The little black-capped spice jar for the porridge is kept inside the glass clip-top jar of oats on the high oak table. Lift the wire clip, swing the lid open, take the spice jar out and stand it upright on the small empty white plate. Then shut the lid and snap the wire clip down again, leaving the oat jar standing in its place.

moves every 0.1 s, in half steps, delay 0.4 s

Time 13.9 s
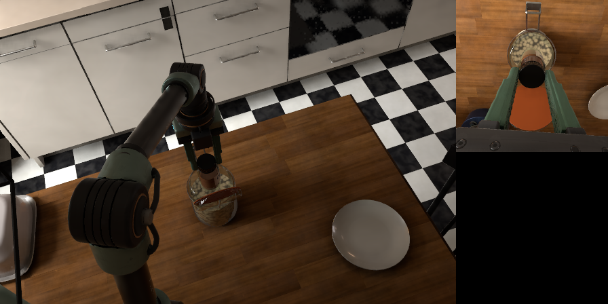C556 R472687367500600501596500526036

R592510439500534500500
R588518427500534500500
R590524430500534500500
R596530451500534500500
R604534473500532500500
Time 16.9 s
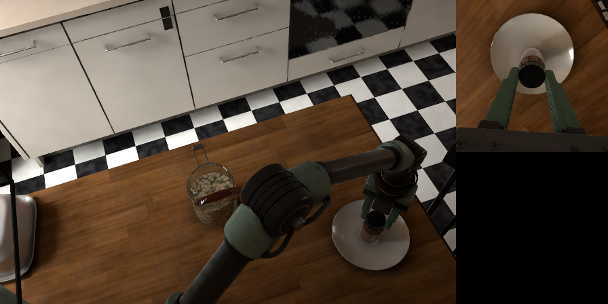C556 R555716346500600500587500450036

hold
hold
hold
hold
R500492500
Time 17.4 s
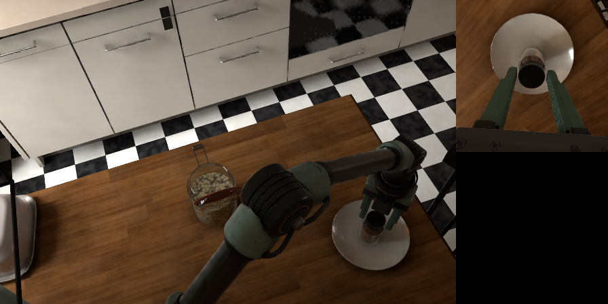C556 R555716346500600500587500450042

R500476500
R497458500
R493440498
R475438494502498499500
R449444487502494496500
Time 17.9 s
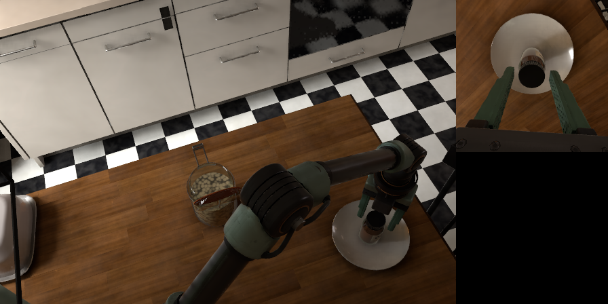C556 R555716346500600500587500450050

R421456481503490495500
R401464479505488493500
R392470477505486493500
R387470475505484493500
R386470473505482493500
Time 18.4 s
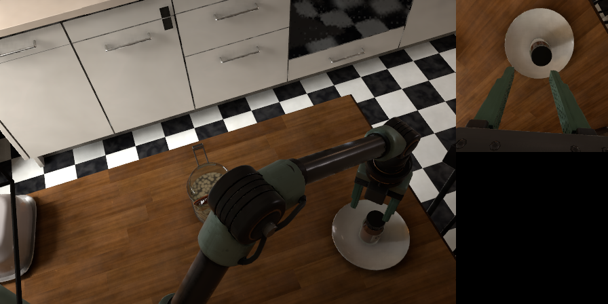C556 R548701344502600502588499453050

R385472475506480495500
R386472476506478495500
R384470478506474495500
R388472479506472495500
R395474482505470496500
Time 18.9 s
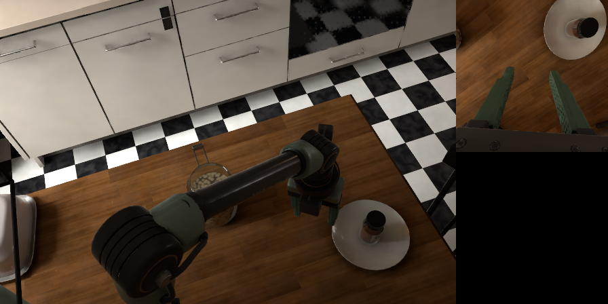C556 R519693338508599509594495465050

R409478486506474498500
R431484491504480499500
R458492495500488500500
R480496501498494501500
R490500503
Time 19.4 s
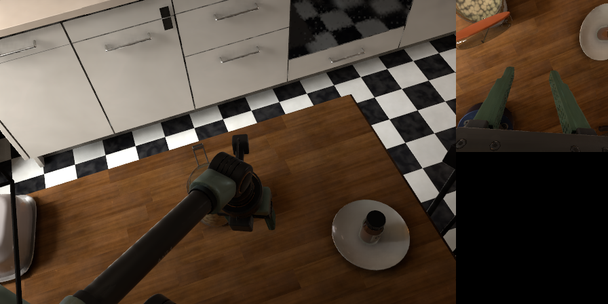C556 R492685332511598518599491488050

hold
hold
hold
R498506510500496500460
R494512518502494499460
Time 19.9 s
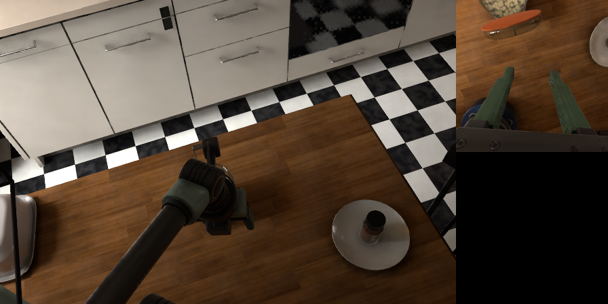C556 R485683331510598520600491496050

R490516523502492499460
R489516524500492500480
R489516527500492500500
R490512529502492499500
R490502529502492499500
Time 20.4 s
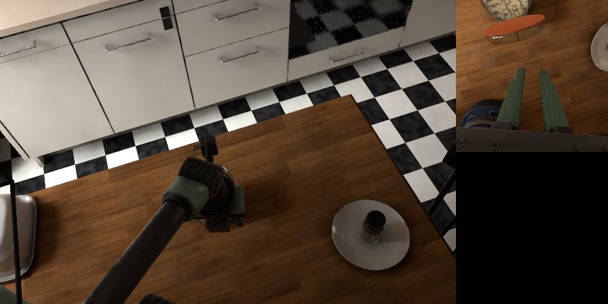C556 R484685334509598520600491498011

R488492533502492499500
R484484538500490500500
R482482545500488500500
R480484549504488499500
R480488552510488497500
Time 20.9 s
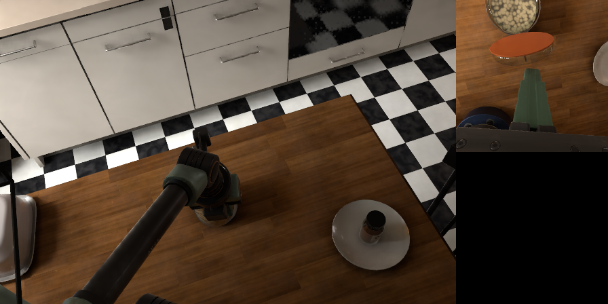C556 R482688341508597521599491506000

R480494555515490496500
R480500558517490496500
R480508558517490496500
R480514555517492496500
R482520551519492498500
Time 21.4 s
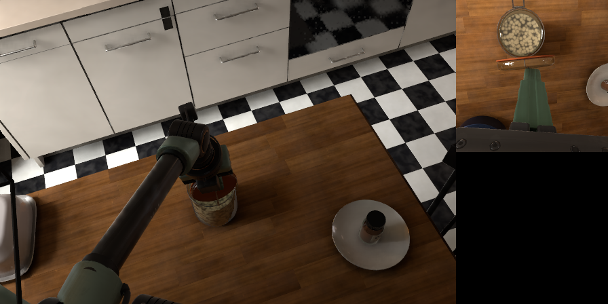C556 R478684353507596526598489516000

R482526548517492496500
R485530543516494497500
R486532537514496499500
R489528524512498498500
R493522516510498500500
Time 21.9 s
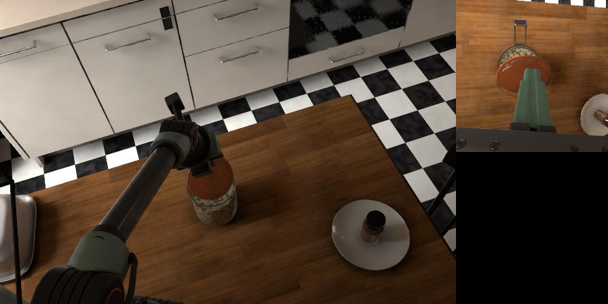C556 R474687367507591541596483521000

R495520509507498499500
R497522505507498499500
R497520505
R498518507503500500500
R495502517493498501500
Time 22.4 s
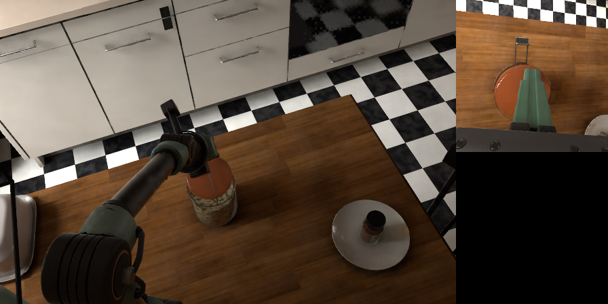C556 R471695374507586551595479522000

R490488526484496503500
R483488542476494502500
R479496553471492503500
R475502561471492503500
R475506561474494503500
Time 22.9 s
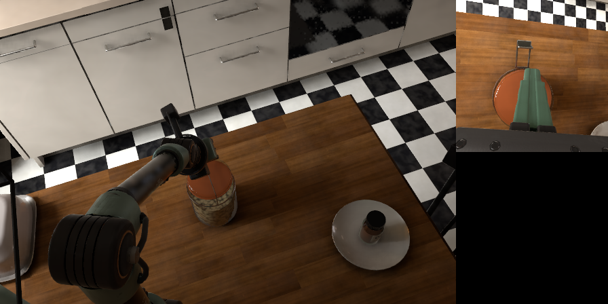C556 R470698377506586550595480524000

R479514550480496501500
R485524535486496501500
R492532519
R498536507
R498536501
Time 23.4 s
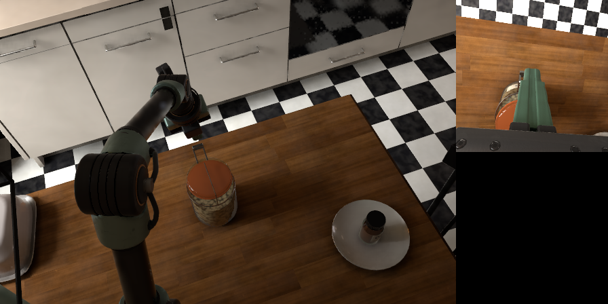C556 R465698390502595530594488533000

R500534500
R500520500500500500500
hold
hold
hold
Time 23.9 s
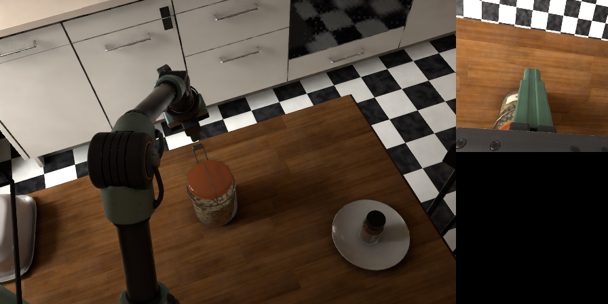C556 R463707395501597523593491535000

R502500493
R504500489
R506492488
R504482489
R503476487
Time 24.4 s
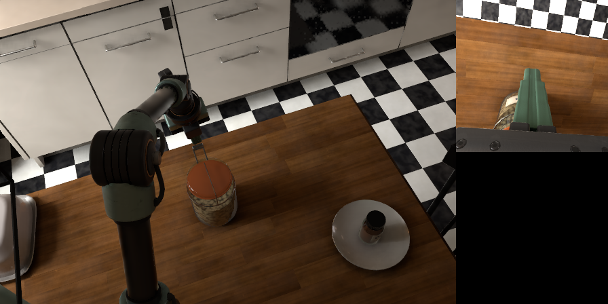C556 R463708395501597523593491535000

R504476486500502500500
R505478483
R505482481
R505486478
R507488477500502500500
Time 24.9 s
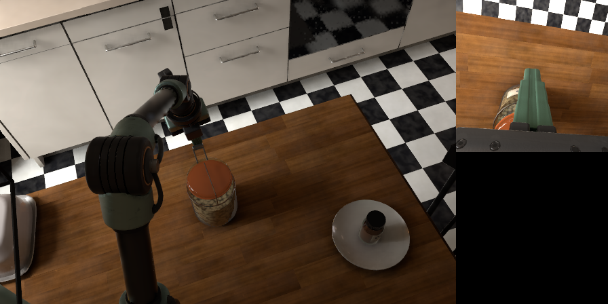C556 R464705391501597524593490535000

R507490477
R507494477498502501500
R505496481498502501500
R504496486
R502492499500500500500
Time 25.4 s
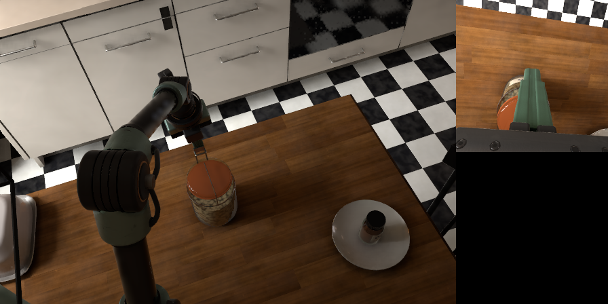C556 R466700386502597524594490533000

R498486510
R496468511
R498450507
R500444503
R500452500
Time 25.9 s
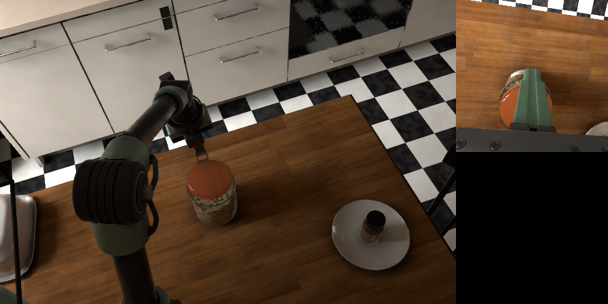C556 R466699383502597523594490532000

R500472500
hold
R500500500
hold
R502498499502500499540
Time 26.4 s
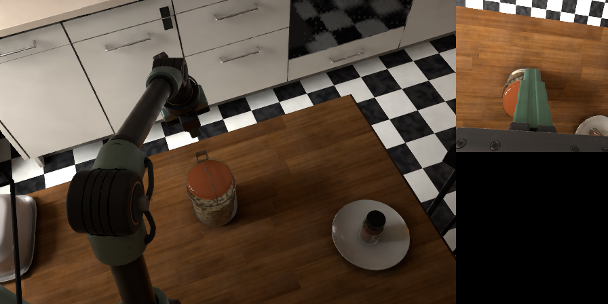C556 R466687384502597523594490533000

R510488490507502499540
R521476478514506499540
R534462462526510497540
R544456452533514496540
R545462454532514495500
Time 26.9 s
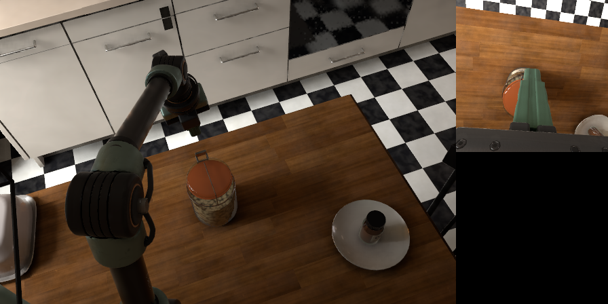C556 R466686384502597524594490532003

R535476464523510497500
R521488481513506497500
hold
hold
hold
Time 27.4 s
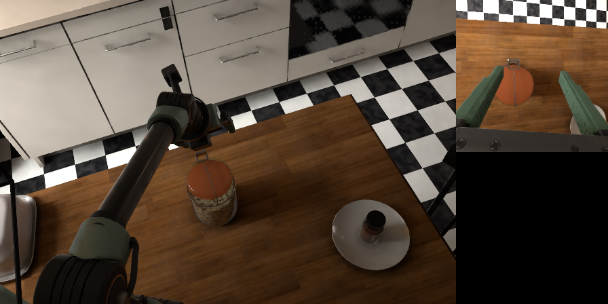C556 R475677374508588547596481519080

hold
hold
hold
hold
hold
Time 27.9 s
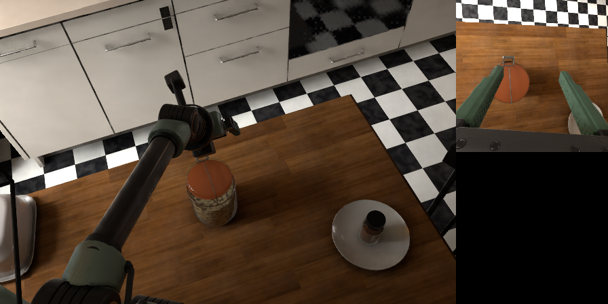C556 R477676373510586550596479517080

hold
hold
hold
hold
hold
